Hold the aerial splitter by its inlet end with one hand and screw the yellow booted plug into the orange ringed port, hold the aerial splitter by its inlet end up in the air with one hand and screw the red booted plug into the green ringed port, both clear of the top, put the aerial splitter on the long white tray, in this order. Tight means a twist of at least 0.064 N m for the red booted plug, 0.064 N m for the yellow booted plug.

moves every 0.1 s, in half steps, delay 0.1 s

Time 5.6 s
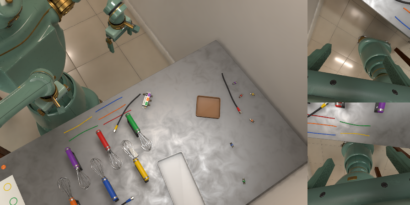C566 R404770366500600500437500422110e348717321 L461778449500600499438500422110e459724522

hold
R497494501 L499494502
R497484501e496484505 L499484502e499494502
R497468501e493468508 L497468501e499484502
R497456501e491458512 L497456501e500472500
R497446503498500499500e491452512 L497448503499500497500e497464501
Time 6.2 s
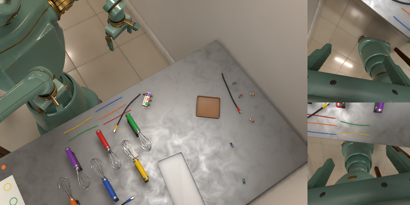C566 R404764366500600500437500422110e347711323 L461772449500600499438500422110e459721522

R499448502e491448514 L497448501e495458502
R500454500e491450512 L500454500e496458500
R500456500e490452509 L500454500e496458499
R500452500e492452510 L500452500e496456499
R500454500e492452510 L499454502e496456500
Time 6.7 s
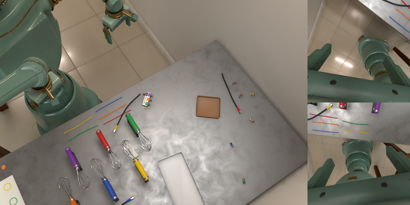C566 R404751367500600500437500422110e345698326 L461759449501600499438500422110e458709523

R500454500e492452510 L499456502e496456499
R500452500e492450510 L500452500e496456499
R500452500e492450510 L501450498500500500500e497456497
R500456500e493454508 L500456500e496460499
R500462500e493458506 L500462500e498464499
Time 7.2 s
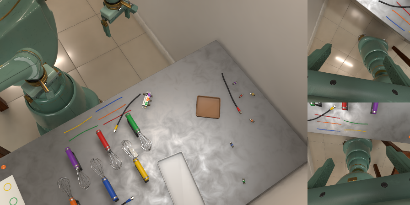C566 R404739366500600500437500422110e343685328 L461747449501600499438500422110e457698522

R500468500502500501500e496462505 L500468500e501468498
R500480500e497472503 L500480500500500500500e501478498
Le501494498
hold
hold
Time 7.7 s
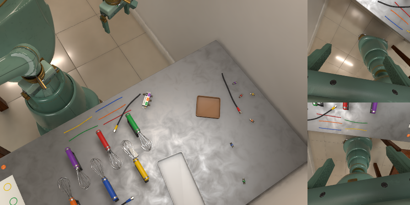C566 R404735366500600500437500422110e343680329 L461743449501600499438500422110e457694522

L500496500500500500500
hold
B501501498
B504507492
B509516483
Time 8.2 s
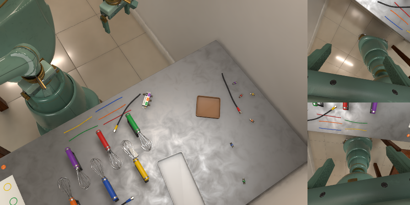C566 R404735366500600500437501423110e343680330 L462743448501600499437500422110e459694521

B514526473
R506500502 B520534463
B524539456
B527544451
B528547447
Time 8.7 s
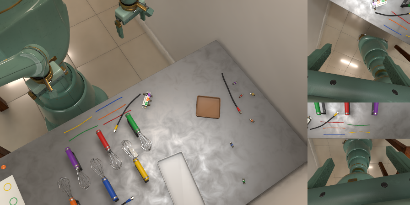C566 R412735365500600500427500432110e346680337 L480743439501600499427500432110e487694512

B529548447
B527545450
B525541455
B521536461
B517528469
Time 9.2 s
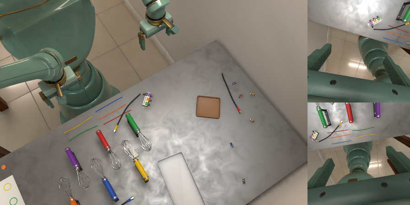C566 R422735362500600500416500445110e352680346 L502743423500600499416500445110e521694493

B511519479
B505510490
B502507493
B502513488
B503524477
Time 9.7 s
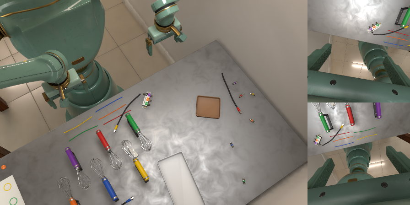C566 R424735361501600500413501450110e354680349 L506742418501600499414500450110e530694487

B505534467
B507542459
B508548453
B509553448
B510555446
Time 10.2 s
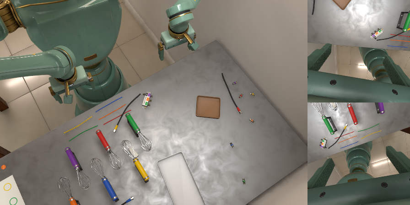C566 R430735366500600500407501464110e359680364 L521743409500600499407500463110e554694474

B510554447
B509550452
B508544457
B506536465
B504527474
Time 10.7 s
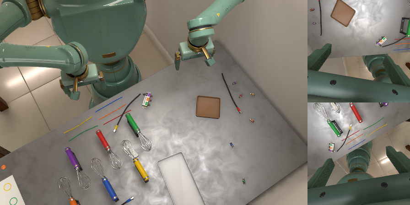C566 R438735368500600500402500480110e367680379 L535743396500600499402500479110e578694455

B502515486
hold
hold
hold
hold
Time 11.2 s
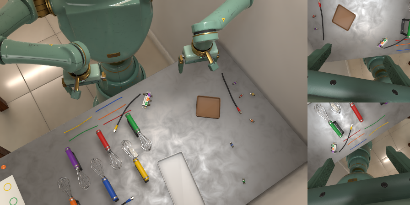C566 R439735369500600500402500482110e368680381 L536743394500600499402500482110e581694452

hold
R513518511500504500460
R523540524500506500460
R540562536500510500460
R552576545500512500490
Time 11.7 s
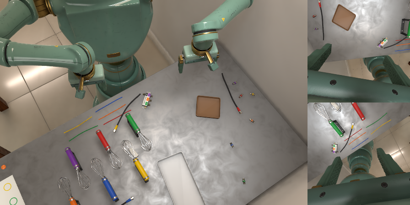C566 R444742373500600500401500486065e373684378 L536743394500600499402500482110e581694452

R558586551500514500500
R559588554498514499500
R561592555499514497500
R561592555501514498500
R563594555501516498500
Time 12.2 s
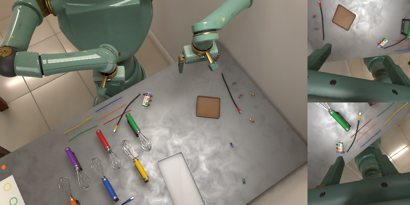C566 R460766386500600500400500499064e391697373 L536743394500600499402500482110e581694452

R563592555500516500500
R563592555498514499500
R561592553499514497500
R561592553499516497500e574580519
R561592555499516497500
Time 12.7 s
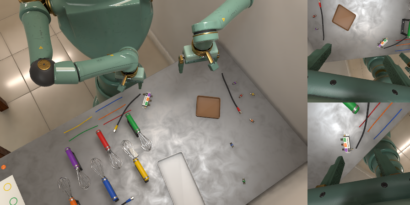C566 R476790400499600500401499513064e412715375 L536743394500600499402500482110e581694452

R561592555499514497500
R561590553499514497500
R555580546501514498500
R549570542500512500500
R537556531498508499500
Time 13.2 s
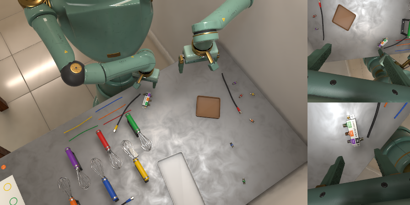C566 R490812413499600501403499525064e429732386 L536743394500600499402500482110e581694452

R528540523499506497500
R515522512499504497500
hold
hold
hold
hold
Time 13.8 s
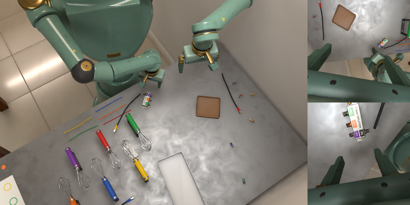C566 R494818416500600500404500528064e433737390 L536743394500600499402500482110e581694452

R495512496500500500476
R491524490
R486534486
R484538486500498500500
R486538486
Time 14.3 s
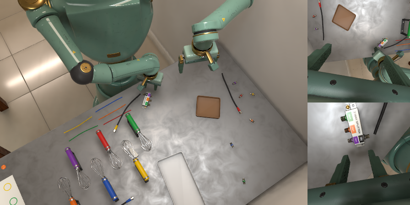C566 R492824414500600500404500528040e431740390 L536743394500600499402500482110e581694452

R488538491
R493532495501500498500
R498526499
R500518500
R500514500
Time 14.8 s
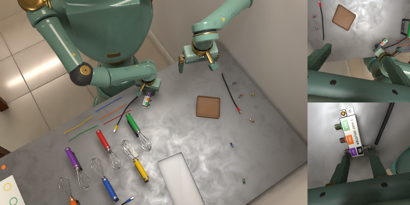C566 R490832412500600500404500527040e429745391 L536743394500600499402500482110e581694452

hold
R500502500
hold
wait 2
R499498502502500501460
hold
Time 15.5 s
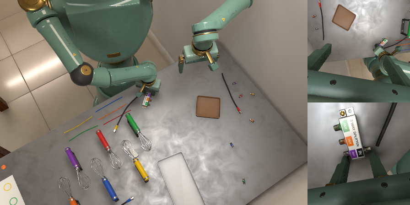C566 R490833412500600500404500527037e429745392 L536743394500600499402500482110e581694452

hold
hold
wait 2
R498474499e495490492 L500500500500500500460
R497444497e491470479 L499500502500500500460
R492414493e488448468 L497498501500500500460
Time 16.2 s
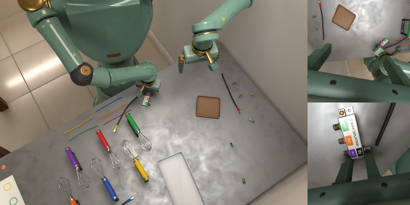C566 R490830412500600501404500527025e428743389 L537743394500600499402500482083e581694452

R488398491503502503500e484440464 L497498501500500500474
R473402498522514508500e467454462 L500498500
R457422507546526515500
R448444513559536518500
R447456516565540520500
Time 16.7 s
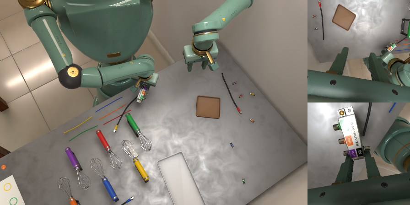C566 R484807412496598521408488538025e418734380 L537743394500600499402500482044e581694452

R453458517568542519500
R463452514568542517500
R469446510569544515500
R473442503567546514500
R479440494567548514500
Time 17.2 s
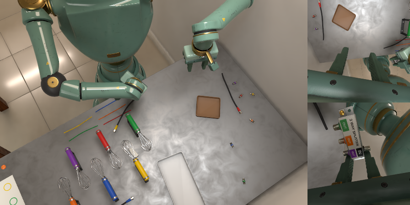C566 R473795415502568573430448550025e400744379 L536743394500600499402500482044e581694452

R484438486565550514500
R489436479565550514500
R490436471565550514500 L496502500
R491438460565550514500 L481512495500504500500
R493442450563550513500 L461524490500508500500
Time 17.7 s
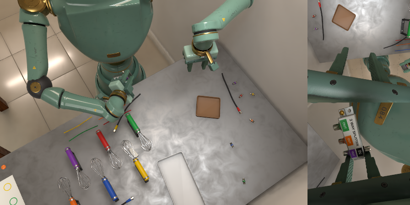C566 R470779409534522592459416535025e383755384 L536743394500600499402499482044e581694451

R493446440563552513500 L441538482500512500500
R489450432563552513500 L424548476500514500500
R486456424563552513500 L414554472500516500500
R484462417566552512500 L409556470498518499500
R479470413564552511500 L408558472498518499500
